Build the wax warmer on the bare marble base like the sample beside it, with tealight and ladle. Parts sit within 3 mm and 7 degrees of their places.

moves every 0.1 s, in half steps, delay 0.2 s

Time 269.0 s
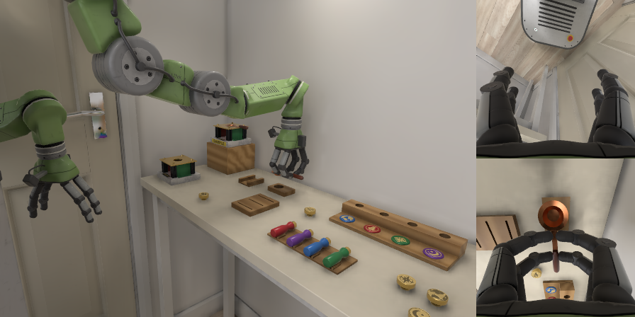C516 R544576475500600500578500562003t518489630i518508630m482511630r482488630e485512425 L399585428501599510401499514126t518574647i518426647m482426647r482574647e322534422

R391496514
R390498518499502501500
R390500524499502501500
R391500528
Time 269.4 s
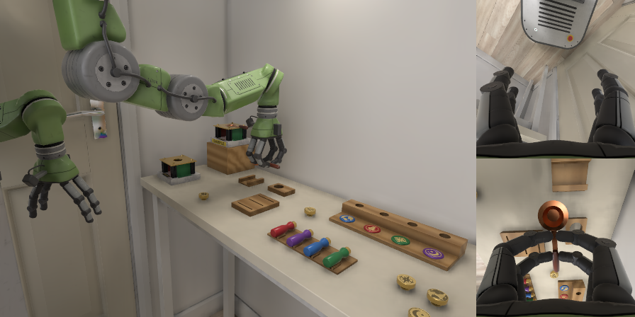C516 R522570478501600501579499562003t518489630i518508630m482511630r482488630e469515420 L399585428501599510401499514126t518574647i518426647m482426647r482574647e323534422

R393498529500502500500
R394498534
R397498539500502503500
R399500543500502503500
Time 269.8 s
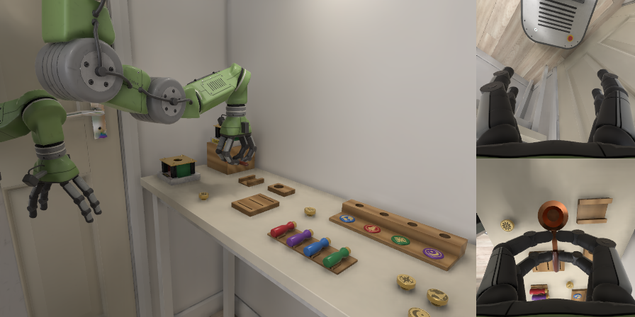C516 R502570483502600500579498561003t518489630i518508630m482511630r482488630e461516418 L399585428501599510401499514126t518574647i518426647m482426647r482574647e323534422

R400498548501502501500
R403498550500502500500
R407496555
R414498553501502501500
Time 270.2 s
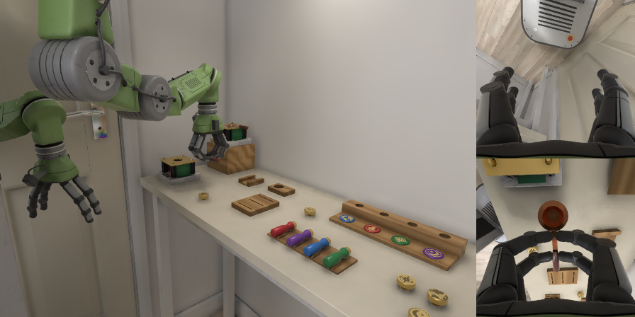C516 R481570492502600500580499560003t518489630i518508630m482511630r482488630e454514420 L399585428501599510401499514126t518574647i518426647m482426647r482574647e323534422

R434502542
R456506527
R479504510
R493500501
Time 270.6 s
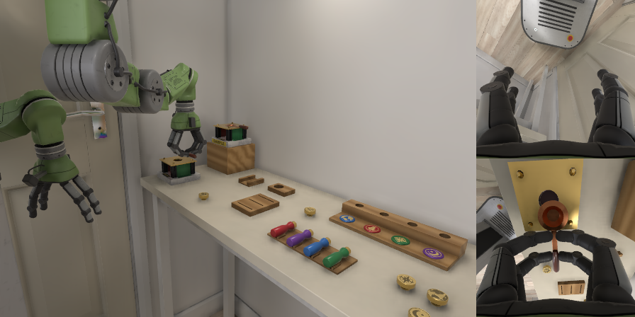C516 R463570503502600500581498559003t518489630i518508630m482511630r482488630e449512427 L399585428501599510401499514126t518574647i518426647m482426647r482574647e323534422

hold
hold
hold
hold
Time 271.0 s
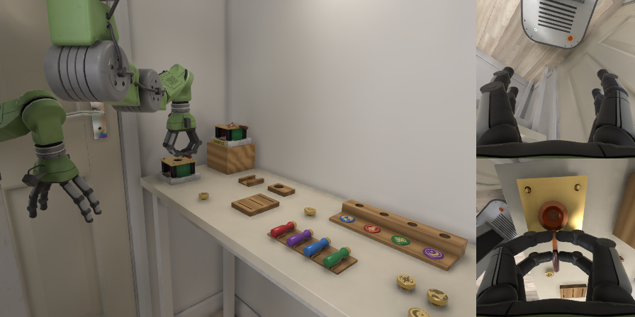C516 R460570505501600500581499559003t518489630i518508630m482511630r482488630e449512428 L399585428501599510401499514126t518574647i518426647m482426647r482574647e322534422

R501500499
R503500497
hold
hold
hold
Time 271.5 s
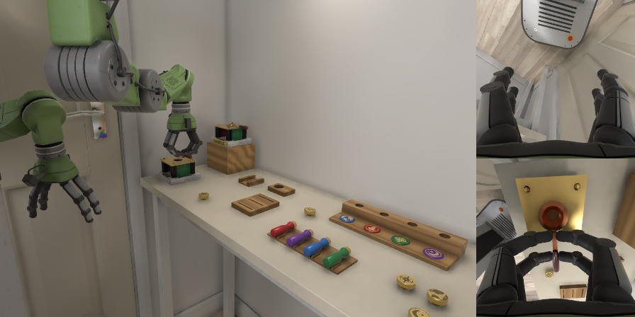C516 R461571505501600500581499559003t518489630i518508630m482511630r482488630e449512428 L399585428501599510401499514126t518574647i518426647m482426647r482574647e322534422

R499508499499500499500
R499516499497500497500
R499518499
R500516500
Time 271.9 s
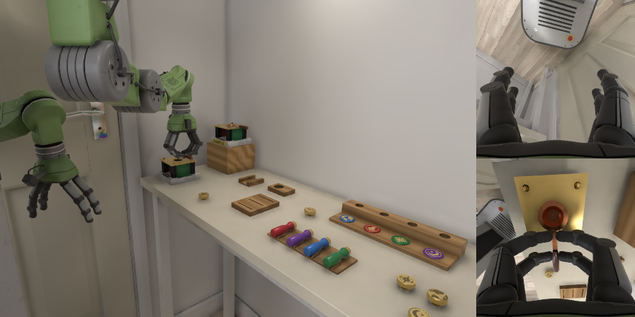C516 R461572504502600500581499559003t518489630i518508630m482511630r482488630e449512428 L399585428501599510401499514126t518574647i518426647m482426647r482574647e322534422

R501514499
R500512497i500491494
R500510497
R499506499
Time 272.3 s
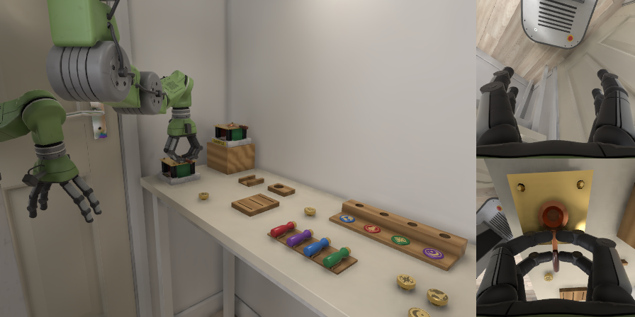C516 R461575505503600499581498559003t518489630i518508630m482511630r482488630e449513429 L399585428501599510401499514126t518574647i518426647m482426647r482574647e322534422

hold
hold
hold
Rt500502499i500495497m500497499r500504499
R500498497t500500501i500499500m500499500r500501500
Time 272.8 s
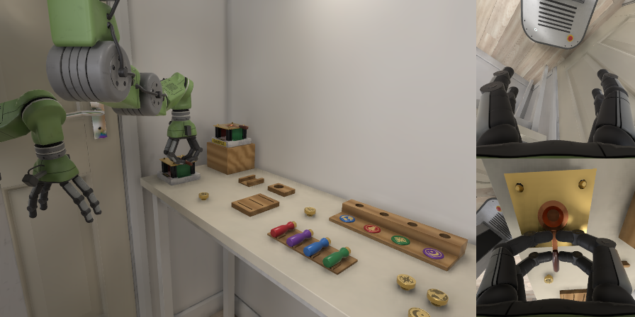C516 R461577505503600499581498559003t518489630i518508630m482511630r482488631e449514429 L399585428501599510401499514126t518574647i518426647m482426647r482574647e322534422

Rt500499500i500501500m500501500r500499500
Rt500498500i500502500m500502500r500498500
Rt500497499i500503499m500502499r500498499
Rt500497500i500504500m500503499r500497499
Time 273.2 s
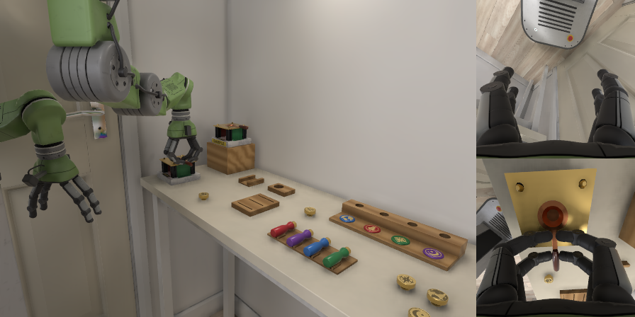C516 R461576505503600499581498559004t518488630i518508630m482512631r482487631e449514429 L399585428501599510401499514126t518574647i518426647m482426647r482574647e322534422

Rt500492501i500511501m500508500r500492500
Rt500490501i500514501m500511500r500490500
hold
Rt500494500m500505500r500496500
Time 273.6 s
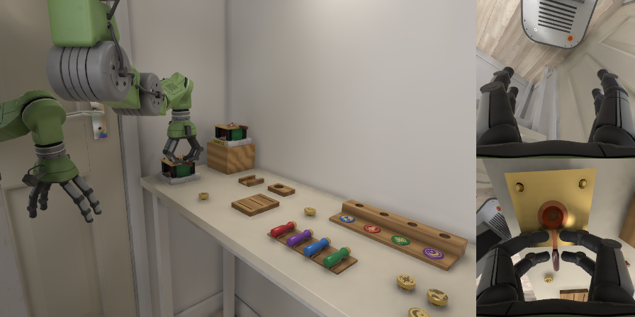C516 R461576505503600499581498559018t518482630i518516631m482518630r482481631e449514429 L399585428501599510401499514126t518574647i518426647m482426647r482574647e322534422

hold
R500492497
R501474499t500500501
R504456493t500501500
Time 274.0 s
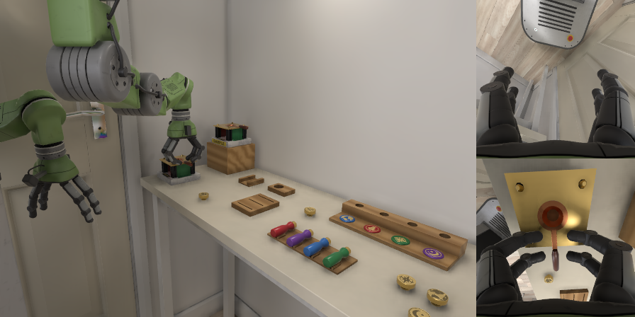C516 R461576504503600499581498559034t518475630i518524631m482524630r482476631e449514429 L399585428501599510401499514126t518574647i518426647m482426647r482574647e322534422

R517438477
R531436457
R546452439
R556472426
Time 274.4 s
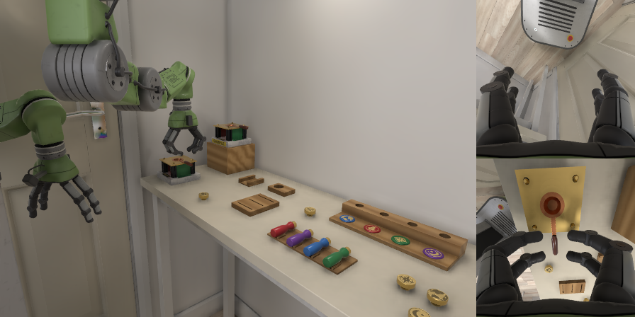C516 R463566502503600500581498559033t518475631i518524631m482524630r482476631e449511427 L399585428501599510401499514126t518574647i518426647m482426647r482574647e322534422

R560482422
R554486430
R542488446
R527492464
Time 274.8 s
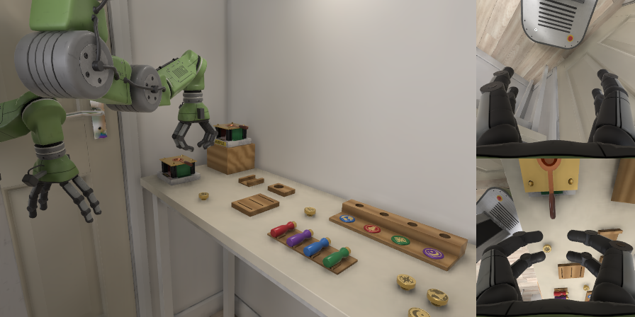C516 R474560487502600500581498559033t518475630i518524631m482524630r482476631e451510416 L399585428501599510401499514126t518574647i518426647m482426647r482574647e322534422

hold
hold
hold
hold
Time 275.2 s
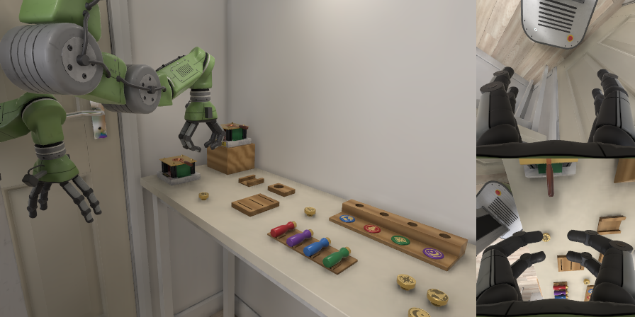C516 R479559481502600499581498559033t518475630i518524631m482524630r482476631e451510410 L399585428501599510401499514126t518574647i518426647m482426647r482574647e323534422

R500498497
hold
hold
hold
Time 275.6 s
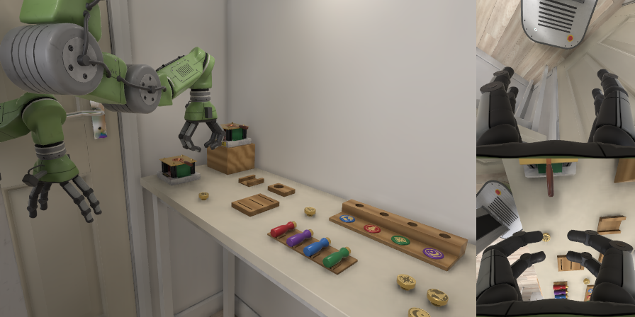C516 R479559481503600499581498559033t518475630i518524631m482524630r482476631e451510410 L399585428501599510401499514126t518574647i518426647m482426647r482574647e323534422

hold
hold
hold
hold
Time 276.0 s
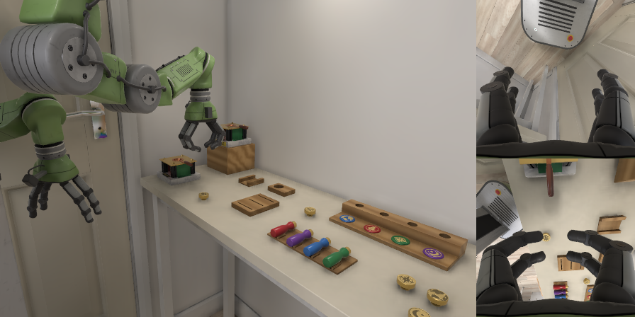C516 R479559481503600499581498559033t518475630i518524631m482524630r482476631e451510410 L399585428501599510401499514126t518574647i518426647m482426647r482574647e323534422

done
